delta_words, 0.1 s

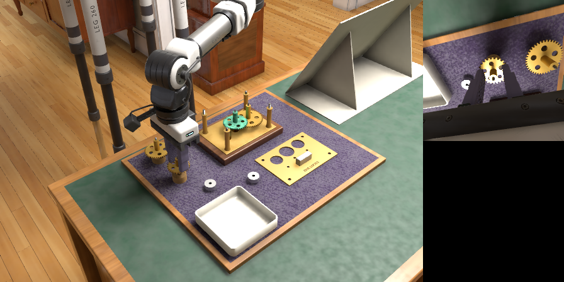R -98 632 720, 0 100 0, -62 0 78, 30. Base. Camera 697, -3 63 78, 100 4 0

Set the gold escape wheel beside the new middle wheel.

R up 2 tipaway 0 close 1
